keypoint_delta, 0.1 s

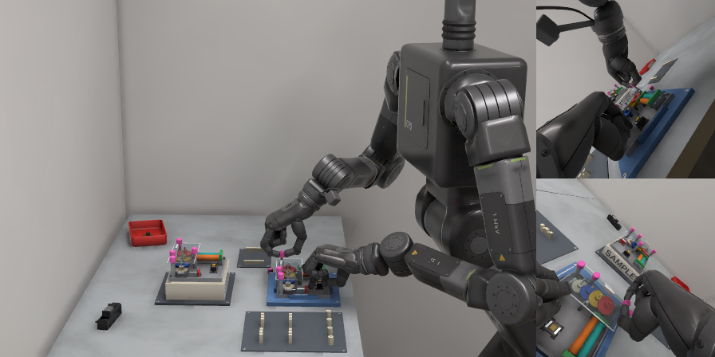R 29 707 1876, -7 100 -1, -99 -7 -15, 1, tips 18 35 106, 19 57 108, 7 45 63, -10 43 56, -22 42 51. L 95 732 1782, -54 82 17, 71 56 -43, 0, tips 21 -44 80, 18 -47 124, 6 -44 74, -10 -40 66, -22 -39 59. Base. Camera 762, 0 27 96, 100 0 0

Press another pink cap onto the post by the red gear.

R500504500495500500504501501t501513493i503487492m500500500r500499500l501500500 L500500500500500500500500500t500500499i500500500m500500500r500500500l500500500
